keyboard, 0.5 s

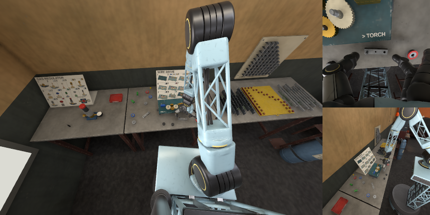R 203 858 495, 1 100 0, 100 -1 -5, 94, tips 0 -60 176, 30 124 157, 0 57 178, -30 124 158. Base. Camera 1771, 0 83 56, 100 0 0

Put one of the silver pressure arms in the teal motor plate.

> f9 q1
